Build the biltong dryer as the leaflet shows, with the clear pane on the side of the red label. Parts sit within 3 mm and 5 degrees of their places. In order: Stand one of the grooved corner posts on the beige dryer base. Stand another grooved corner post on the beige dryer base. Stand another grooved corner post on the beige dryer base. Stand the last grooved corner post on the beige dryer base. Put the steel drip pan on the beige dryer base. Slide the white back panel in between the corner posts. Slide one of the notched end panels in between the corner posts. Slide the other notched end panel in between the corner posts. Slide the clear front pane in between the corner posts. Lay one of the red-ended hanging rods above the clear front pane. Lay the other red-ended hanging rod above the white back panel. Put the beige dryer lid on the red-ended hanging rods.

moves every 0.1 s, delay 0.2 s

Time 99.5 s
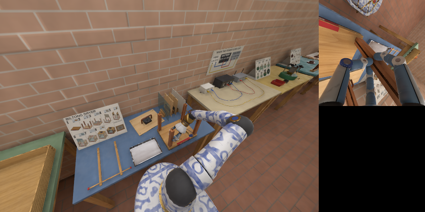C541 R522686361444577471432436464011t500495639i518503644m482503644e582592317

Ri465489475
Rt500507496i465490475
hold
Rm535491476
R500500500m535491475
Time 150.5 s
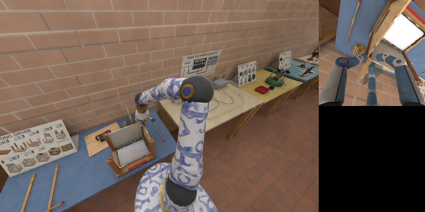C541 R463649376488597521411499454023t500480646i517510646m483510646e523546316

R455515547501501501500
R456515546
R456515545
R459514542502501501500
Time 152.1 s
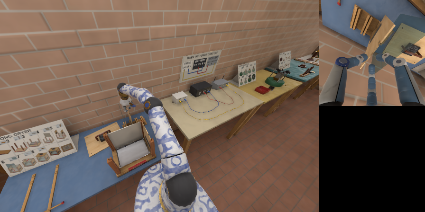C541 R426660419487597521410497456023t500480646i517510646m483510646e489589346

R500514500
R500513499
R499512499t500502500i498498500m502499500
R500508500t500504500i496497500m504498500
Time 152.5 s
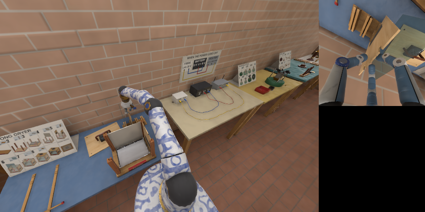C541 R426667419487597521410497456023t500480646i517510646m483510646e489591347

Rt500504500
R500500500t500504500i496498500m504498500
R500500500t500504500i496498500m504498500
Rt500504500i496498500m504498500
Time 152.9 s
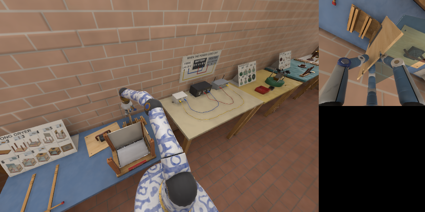C541 R426669419487597521410497456016t500484646i513508647m487508646e489593347

Rt500504500i496497500m504497500
Rt500504500i496497500m504497500
Rt500499500i495497500m502498500
Rt500499500i495497500m499500500
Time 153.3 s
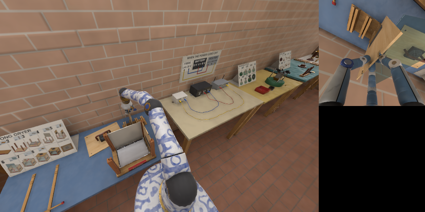C541 R426670419487597521410497456007t500488647i510506647m491506647e489593347

Rt500507497i492495495m508495495
Rt500519490i480487483m522487484
Rt500528482i470482470m532481472
Rt500529479i468481467m533481468
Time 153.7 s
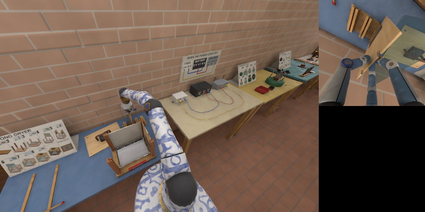C541 R426670419487597521410497456002t500488647i505504647m493504646e489593347

Rt500528480i469481468m532481469
R500498500
R500491500
R500483500
R500478499
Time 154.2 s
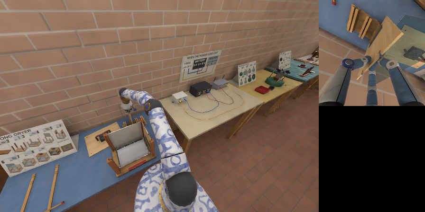C541 R426669419487597521410497456000t500490646i504504645m495504645e489593347

R500476499
R500475500
R500476500
R501480500
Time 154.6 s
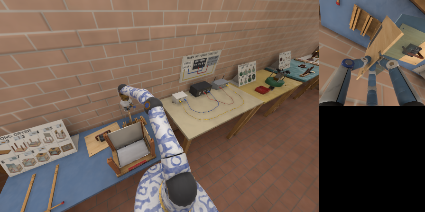C541 R426661419487597521410497456000t500490646i504504645m495504645e489589346

R501483500
R500489500
hold
hold
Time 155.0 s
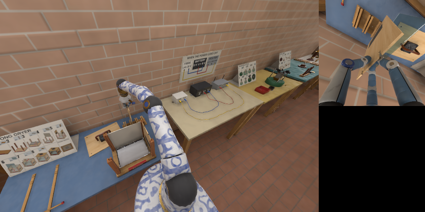C541 R426651419487597521410497456000t500490646i504504645m495504645e489586345

hold
R502489495e507493499
R502476489
R503461482
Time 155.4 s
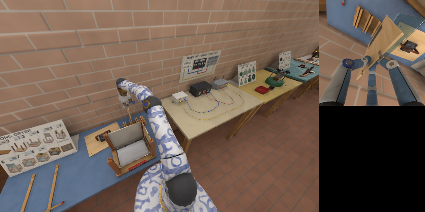C541 R426650418487597521410497456000t500490646i504504645m495504645e489586345

R503452476
R505447474
R505445473
R504444473
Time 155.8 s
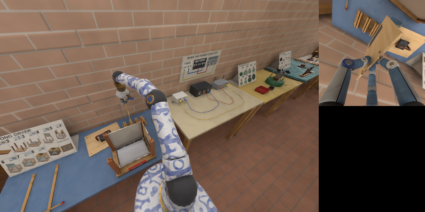C541 R427632410487597521410497456000t500490646i504504645m495504645e493575340

R503445473500499499500
R502447470e505478481
R498450466e503480481
R490463458e500480478
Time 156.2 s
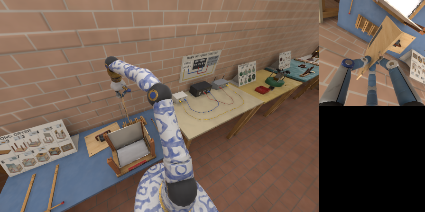C541 R429608398487597522411498455000t500490646i504504645m495504645e497561331

R480477451e498482476
R474490447500500500500e496485477
R472500447
R470504447
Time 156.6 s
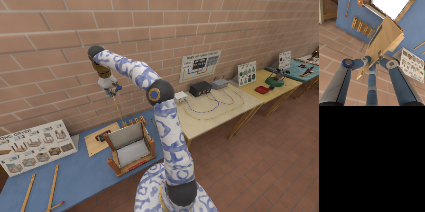C541 R423594378487597522411498455000t500490646i504504645m495504645e497552321

R469504447
R469504447500499500500
R471504447
R480506448
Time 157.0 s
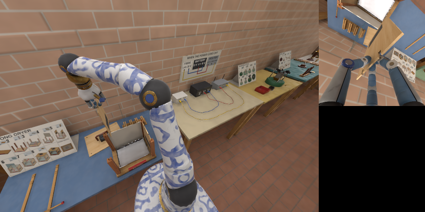C541 R409596355487597522411499455000t500490645i504504645m495504645e493547313

R491508452
R513509467499499500500
R530510483e529483483
R528509495
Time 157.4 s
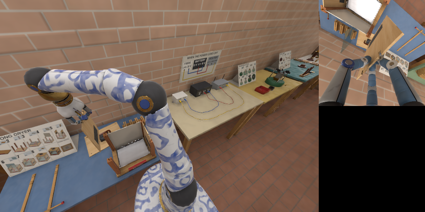C541 R403599333487597523411499454000t500490645i504504645m495504645e490544305

R515509499
R505509500
R502508500
R501504500
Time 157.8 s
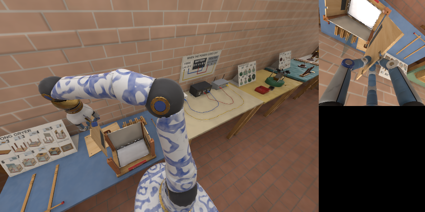C541 R412604330487597522411499454000t500490645i504504645m495504645e499539299

hold
R500500500
hold
hold
hold
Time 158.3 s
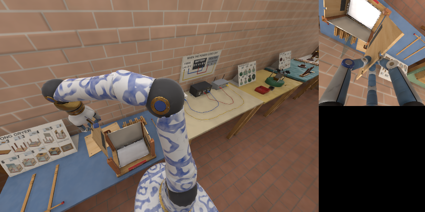C541 R412606330487597522411499453000t500490645i504504645m495504645e499539299

hold
R500501500
R500503500
R500504500
R501503500
hold
R500500500
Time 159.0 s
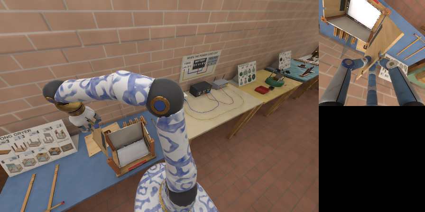C541 R412607330487597522411499453000t500490645i504504645m495504645e499539299

R500502500
R500505501
R500505501
R500505500
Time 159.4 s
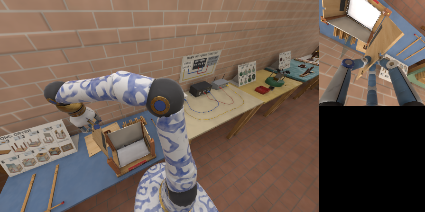C541 R412608330487597522411499453000t500490645i504504645m495504645e499539299

R501505499
R501505500
R500503500
hold
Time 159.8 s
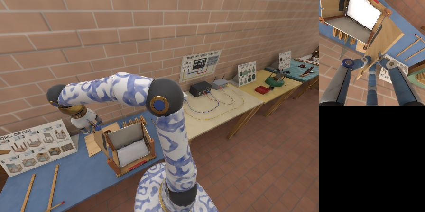C541 R412610330487597522411499454000t500490645i504504645m495504645e499539299

hold
hold
hold
R500506500
R501513500
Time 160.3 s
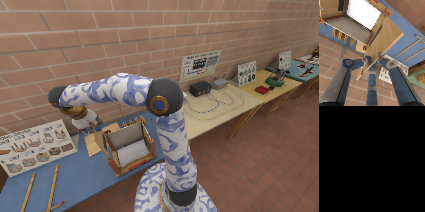C541 R412611330487597522411499454000t500490645i504504645m495504645e499539300

R501517500
R500520500
R500527500
R501534500
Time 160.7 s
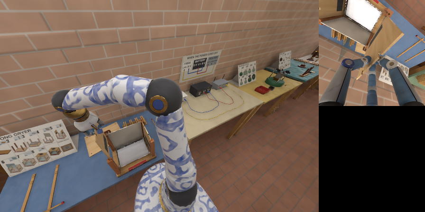C541 R412616330487597522411499454000t500490645i504504645m495504645e498540300

R500536499
R500536499
R500535500
R501536500e490510514
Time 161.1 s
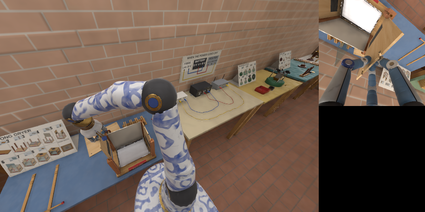C541 R412631330488597522411499454000t500490645i504504645m495504645e495542304

R501536499
R501536499
R500534499
R501531500
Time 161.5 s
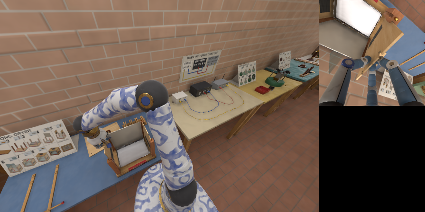C541 R412648330488597522411499454000t500490645i504504645m495504645e490547310

R501522500
R501512500
R500508500
R500507500500499500500t500521487i475485478m525485479
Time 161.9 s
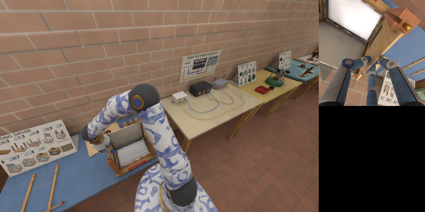C541 R412661330488597522411499454000t500490645i504504645m495504645e485551313

Rt500508496i491494494m510494494
Rt500499500i501500500m499500500
Rt500499500i501500500m499500500
Rt500499499i501500499m499501499
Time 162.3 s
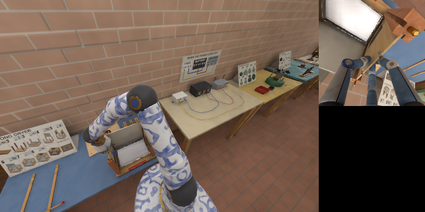C541 R412664330488597522412499453000t500490646i505504646m494504645e483552314

Rt500499499i501501499m499501499
Rt500495500i506503500m495503500
Rt500491500i511505500m492504501
R500500500t500493501i510504501m492503501
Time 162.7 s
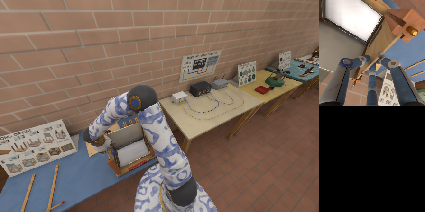C541 R412664330487597522412499453006t500487646i507506646m492506645e483552314

Rt500498501i506502501
hold
Rt500501500
hold
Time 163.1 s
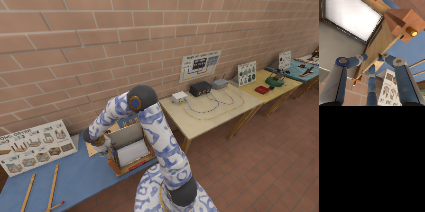C541 R412664330487597522412499453023t500480647i517510646m484509646e483552314

hold
R500490500m499501500
R500481500
R501477502
R501477507
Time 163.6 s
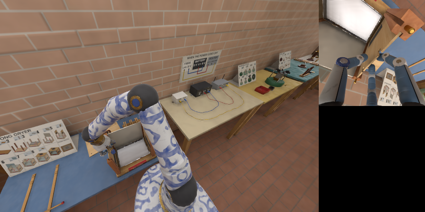C541 R412661330487597522412499453024t500480647i517510647m483510646e484552314

R501480521501501501500
R502484536503501502500
R503488548504500502500
R504491556504500502500e510509518
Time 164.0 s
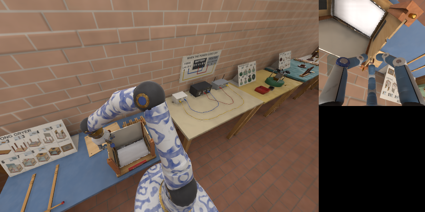C541 R412652337486596523411499454024t500480647i517510647m483510646e489548312

R503496561504501502500e508513522
R501501561505501503500e503515523
R499507559505500503500
R499512560505501503500
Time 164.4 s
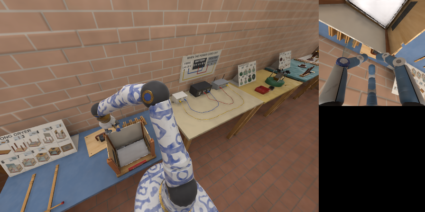C541 R414649362484594529411499454024t500480647i517510647m483510646e493552320

R498514559505501504500
R498514558505500504500
R498514557505500503500
R498513553505501503500
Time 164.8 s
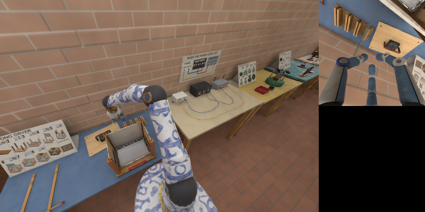C541 R413654389480592534411497455024t500480647i517510647m483510646e492562331

R498510540505501503500
R499506527
R499503513
R499501504
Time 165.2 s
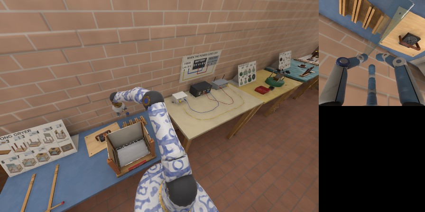C541 R413659409477589539410497456024t500480647i517510647m483510646e490575339

hold
hold
hold
hold
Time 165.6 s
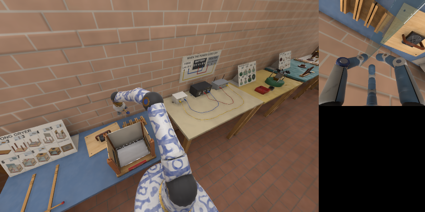C541 R413660412477589540410497456024t500480647i517510647m483510646e490577341

hold
R499507500501500500500
R499514500
R499516500
R500514500
R501513500e500507503
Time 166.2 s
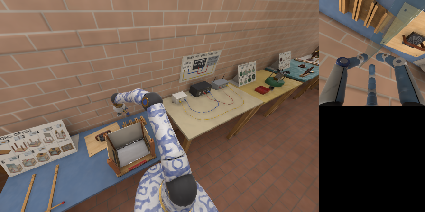C541 R413663412477588541410497456024t500480647i517510647m483510646e489578341

R501512500t500503500i497499500m502499500e500507503
R500507500t500505500i495498500m504498500e499503501
R500503500t500505500i495497500e499501501
Rt500505500i495497500m504498500e500501500
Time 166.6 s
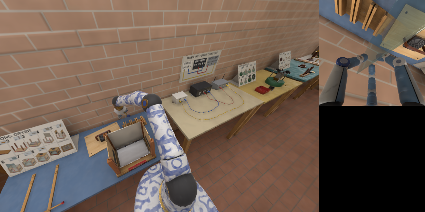C541 R413669412477588541410497456023t500481647i517510647m483510646e488581342

Rt500505500i495497500m504498500
Rt500505500i495497500m504498500
Rt500505500i495497499m504497500
R500500500t500500499i494496499m504497500
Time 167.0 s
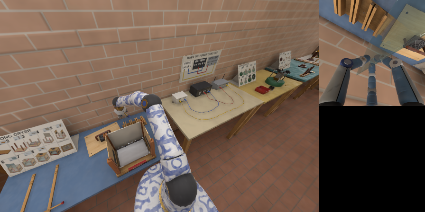C541 R413669412477588541410497456011t500488647i511507647m487508646e488581342

Rt500499499i494496499m500499500
Rt500513493i486491490m513492491
Rt500525486i474484478m525485480
Rt500532479i468480466m532481470
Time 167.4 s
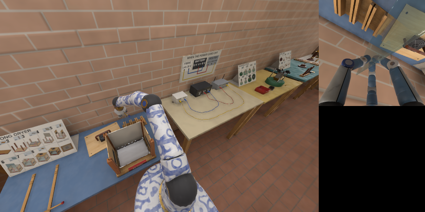C541 R413669412477588541410497456006t500487647i507505648m490506647e488581342

Rt500529480i469479468
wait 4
R500497500
hold
hold
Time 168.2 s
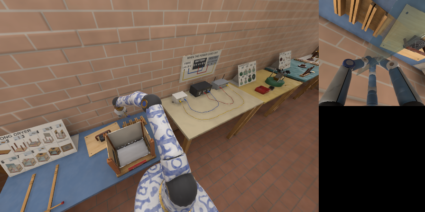C541 R413670412477588541410497456000t500492646i504505646m494505645e488581342

hold
R500491499
R500482499
R501477500
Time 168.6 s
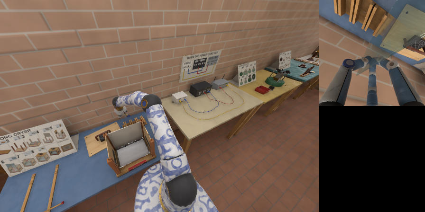C541 R413669412477588541410497456000t500492646i504505646m494505645e488581342

R501475500
R500474499
R500476499
R500479500
